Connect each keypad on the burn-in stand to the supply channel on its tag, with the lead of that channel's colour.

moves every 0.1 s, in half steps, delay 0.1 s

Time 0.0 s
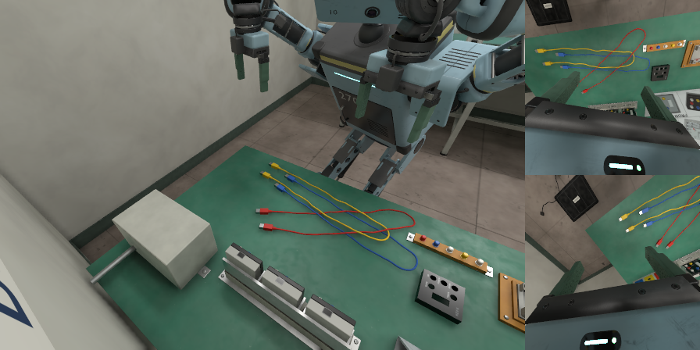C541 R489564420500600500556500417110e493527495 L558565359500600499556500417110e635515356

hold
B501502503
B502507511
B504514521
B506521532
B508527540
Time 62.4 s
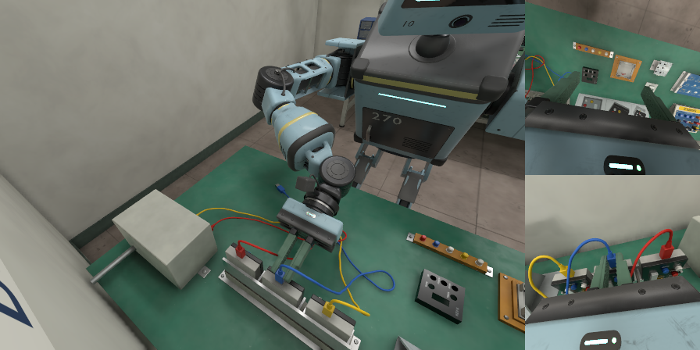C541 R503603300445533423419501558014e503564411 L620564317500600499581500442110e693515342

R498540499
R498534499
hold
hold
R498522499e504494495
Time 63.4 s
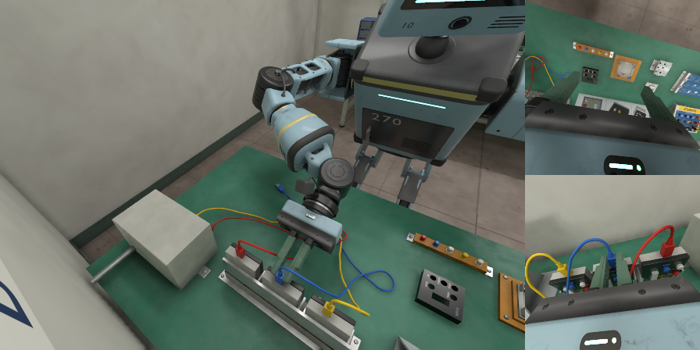C541 R503604300446534423419501558014e503564411 L620565317500600499581500442110e693515342

hold
R500496500502500501520
hold
R500498500500500500500
hold
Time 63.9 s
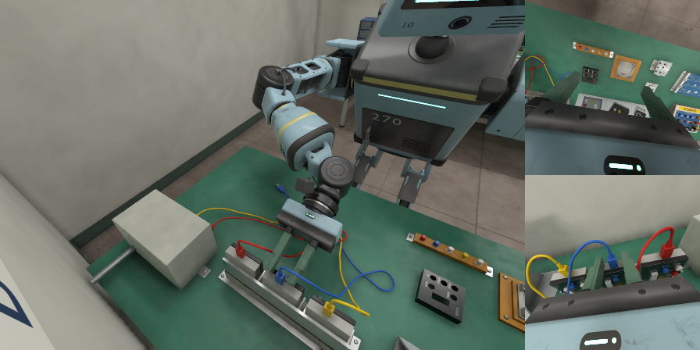C541 R503603300445535424419500558034e504564411 L620564317500600499581500442110e693515342

R505498507
R510488519502500501500
R518482543514500505500
R526480571536500508500e490440523 Le501500498
R528484589553498512500e496426526
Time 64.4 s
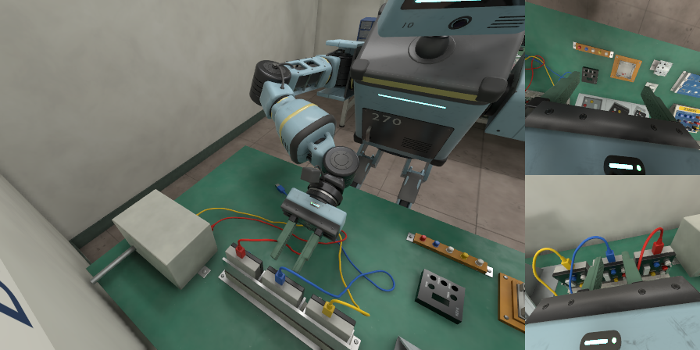C541 R506601307445539426419494558034e502561413 L620565317500600499581500442110e693515342

R523494595563494513500e499432526
R517506592566492510500e501444523
R511510590566490507500
R509514590568486504500
R510518589567484500500
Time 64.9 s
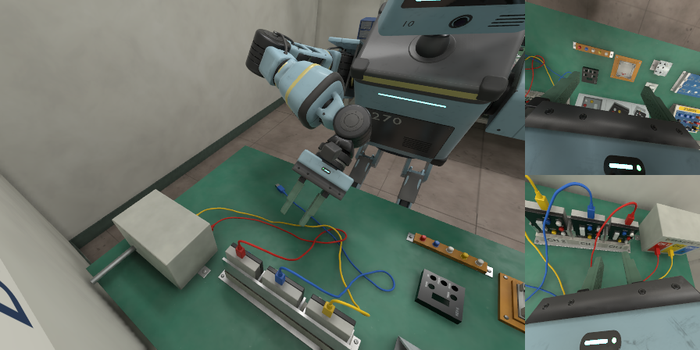C541 R511601334444571457417455532034e501543421 L620565317500600499581500442110e693515342

R508520587566482497500
R505522585566478494500
R504524583563476489500
R504528583564476485500
R501532584561476482500e489510509
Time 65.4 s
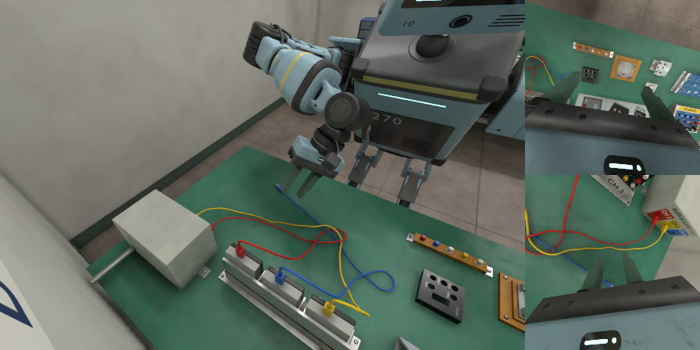C541 R513606355453588490412453490034e499541424 L620565317500600499581500442110e693515342

R501536581560474478500e488516508
R501540578557474475500e486522507
R499544571552476474500
R495546560542480476500
R494544546531486480500
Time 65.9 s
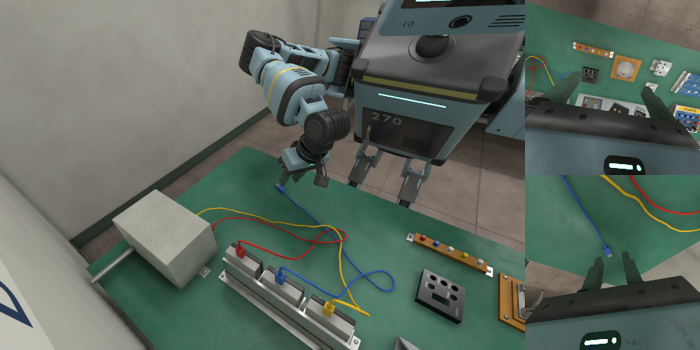C541 R512616375470591529413487452034e496546427 L620564317500600499581500442110e693515342

R496534529519492487500
R498522514508496494500
R499510504
R499504502
hold
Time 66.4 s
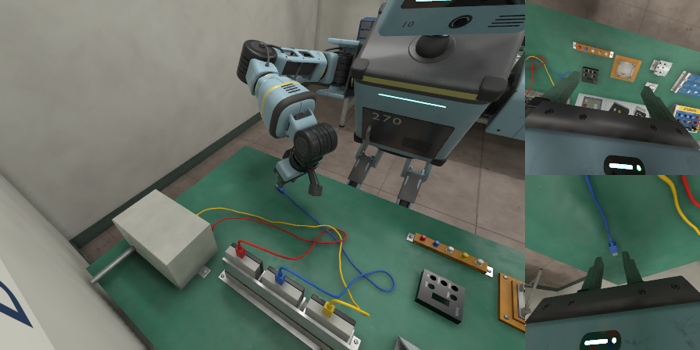C541 R512623381476589538416500446034e493552427 L620564317500600499581500442110e693515342

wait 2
R499508502
R495518503
R492528506
R489534509
R491534511502498501500
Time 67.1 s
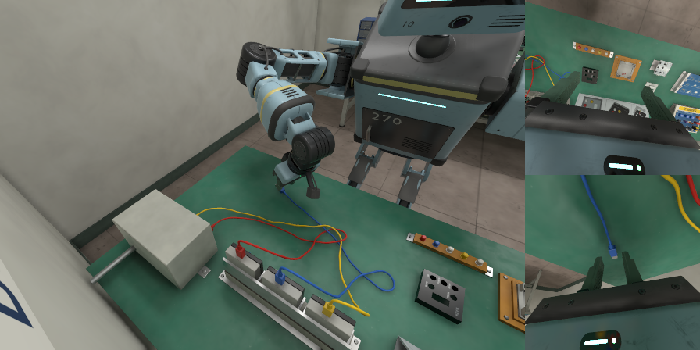C541 R511626382476589538415500447034e492554428 L620565317500600499581500442110e693515342

R494530510
R496522507
R495516506
R497510503
R497506503
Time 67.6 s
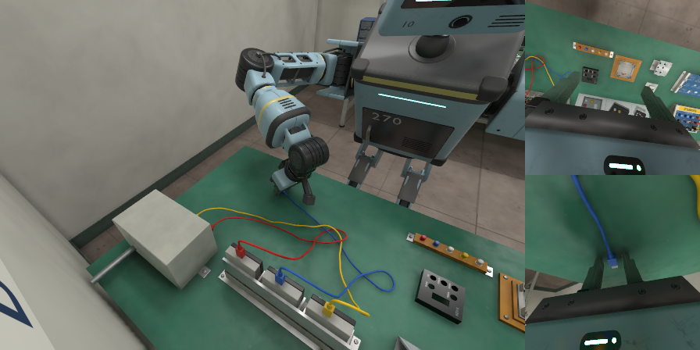C541 R509633384475589539416500446034e491557429 L620565317500600499581500442110e693515342

R497506503500500500466
hold
hold
hold
hold
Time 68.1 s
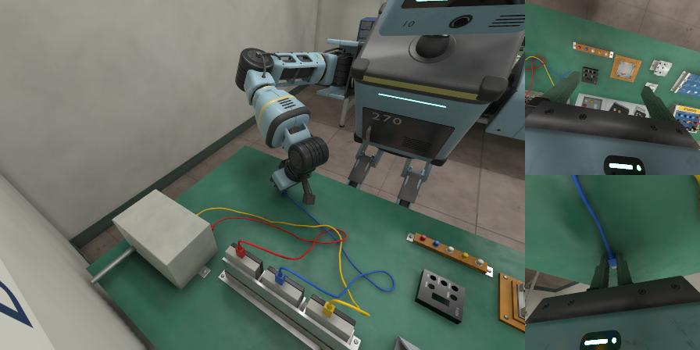C541 R509633385476589539416500446014e491557429 L620565317500600499581500442110e693515342

hold
R494494500
R492478501498498499500
R479452500495480493500e492466530
R462434498495460488500
R447440496493448486500
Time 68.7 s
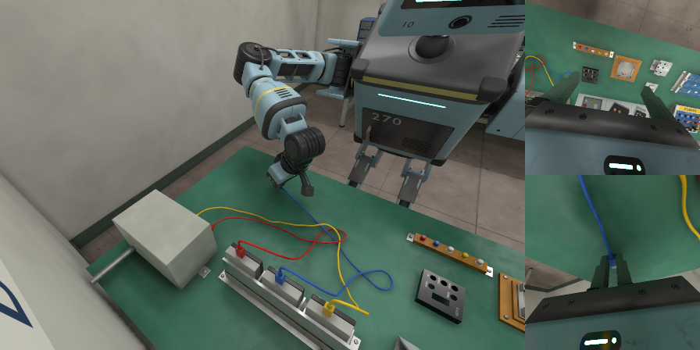C541 R505626384475591534422502437014e490554432 L620565317500600499581500442110e693515342

R435458496492440485500
R429474493493436486500
R427482492494436489500
R426488491491434492500
R423494491491434495500e485510556
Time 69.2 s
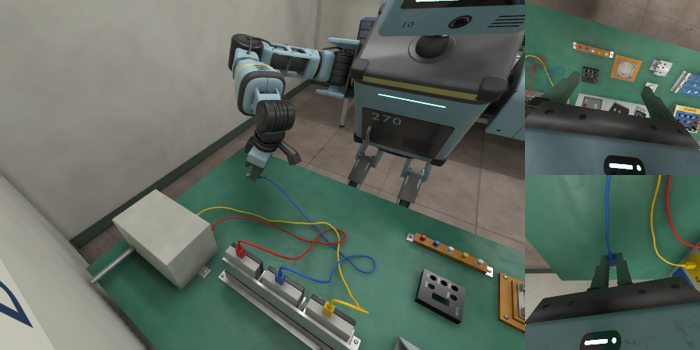C541 R487617382473596512469503405014e484551448 L620565317500600499581500442110e693515342

R424500489494434498500e489510549
R424502486493434502500e491510543
R423506485493434505500
R421508484492436506500
R421514481492436509500
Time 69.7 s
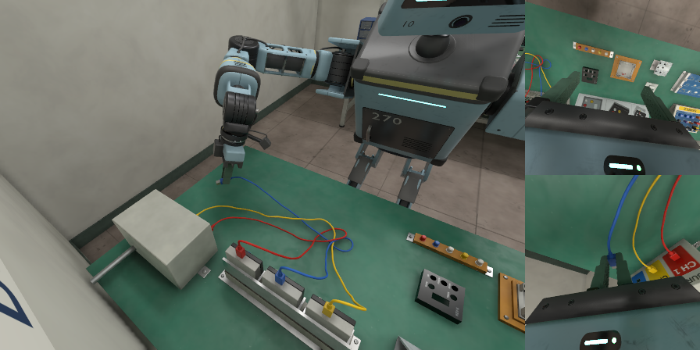C541 R466617379473596489530497405014e481555461 L620564317500600499581500442110e693515342

R422516477492436512500
R424518471492440515500
R428520466493444517500
R443522465495456514500
R458520469496470510500
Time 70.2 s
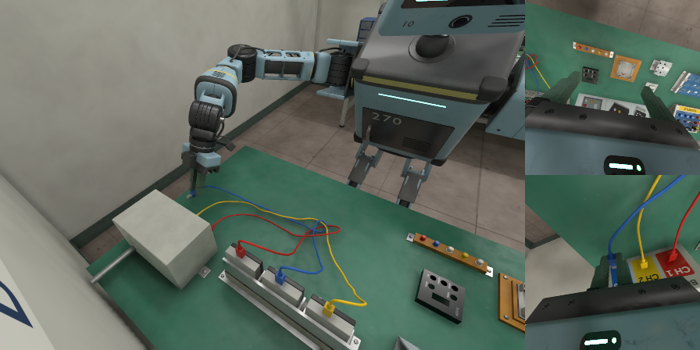C541 R445623372474591467576498435014e480562464 L620565317500600499581500442110e693515342

R476514476498484506500
R491508486
R497502495
hold
hold
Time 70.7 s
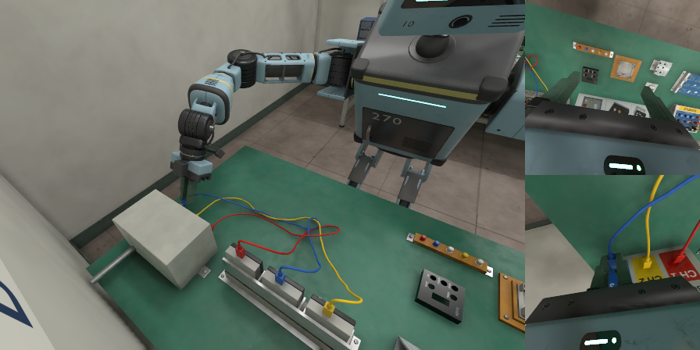C541 R441625367475590464582500443014e480565460 L620565317500600499581500442110e693515342

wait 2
R494502489499500502500
R490502478
R490502478e504498474
R490500484e504494480
R491498489
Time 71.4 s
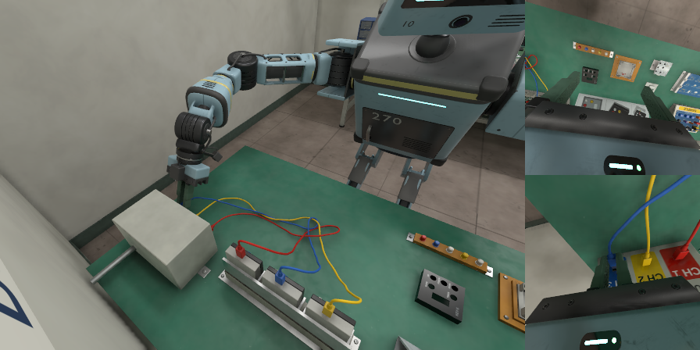C541 R439626363474589463582500443014e480565456 L620564317500600499581500442110e693515342

R494500492
R494500492
R495500490
R495500493
hold
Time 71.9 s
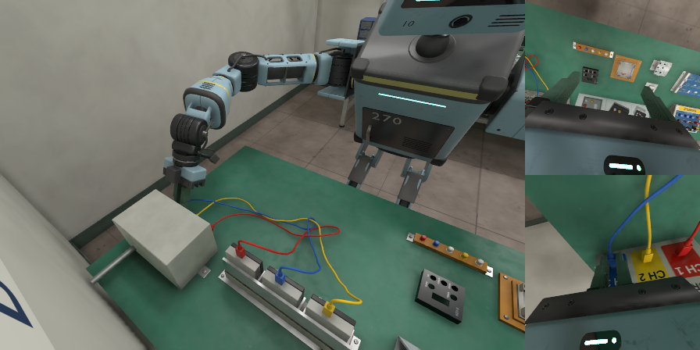C541 R437625361474589463582500443014e481565452 L620564317500600499581500442110e693515342

hold
hold
R494500492
R489500482
R484500478
R484500476
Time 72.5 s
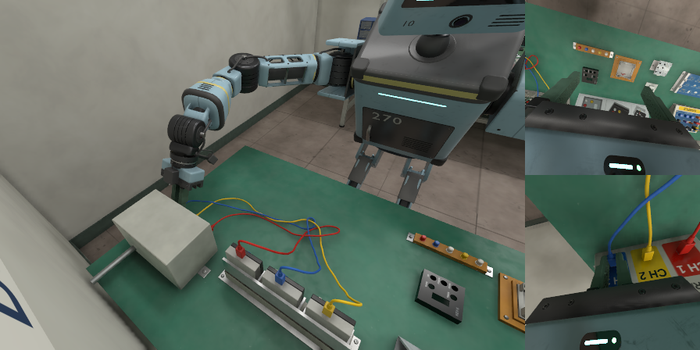C541 R436625360475590464582500443014e482565450 L620564318500600499581500442110e693515342

R486500480
R486500480495500503500
hold
hold
R491500486
R495500493
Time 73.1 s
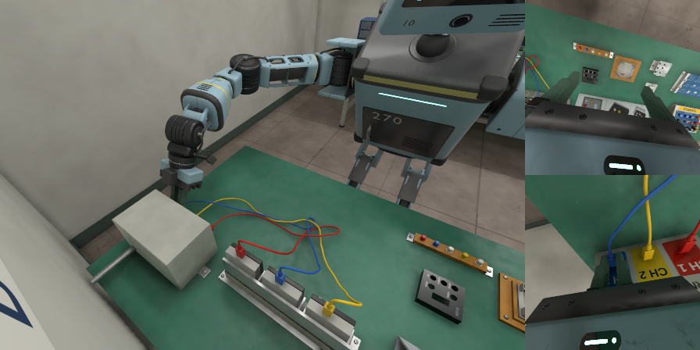C541 R436625360476591465581500442014e482566447 L620564318500600499581500442110e693515342

R498500499
R502500501
R503500503
hold
hold
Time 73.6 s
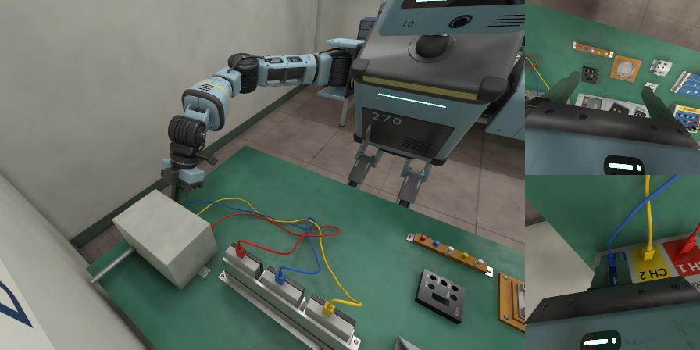C541 R436626360474589463582500442014e481565450 L620565317500600499581500442110e693515342

R504498501500500500520
hold
R502498501
hold
R500500500
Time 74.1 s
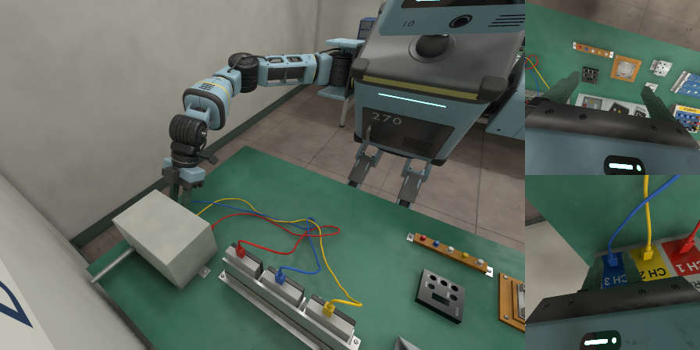C541 R437625360474589463582500442034e481565451 L620564317500600499581500442110e693515342

R503490505
R508472512
R516444522
R522420530
R522410530
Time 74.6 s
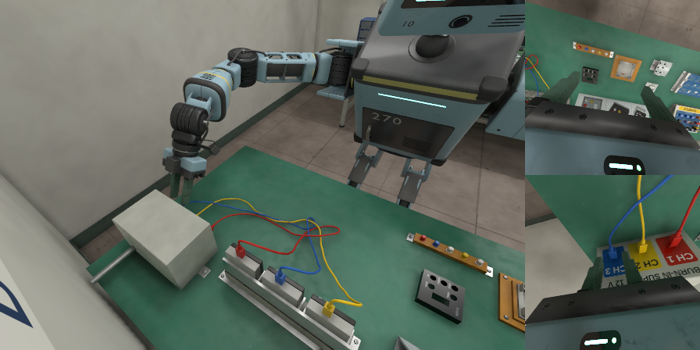C541 R439617364474589463582500442034e481562455 L620565317500600499581500442110e693515342

R519412527e502462528
R514428520e504466520
R509444514
R505468510
R503484503
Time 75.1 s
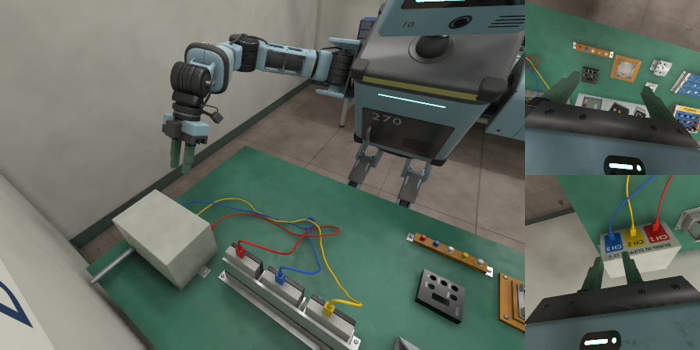C541 R443597369474589463582500442034e481554463 L620565317500600499581500442110e693515342

R500494500
hold
hold
hold
hold
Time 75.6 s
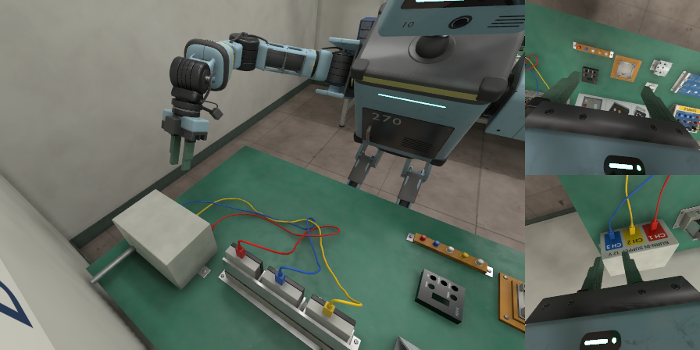C541 R443596370474589463582500442034e481553463 L620565317500600499581500442110e693515342

hold
hold
hold
hold
hold
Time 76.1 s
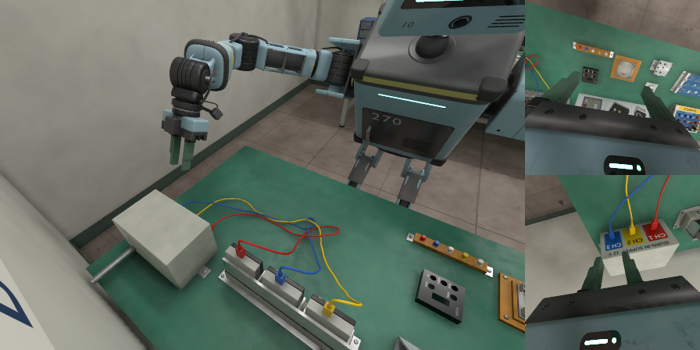C541 R443596370474589463582500442034e481553463 L620565317500600499581500442110e693515342

done
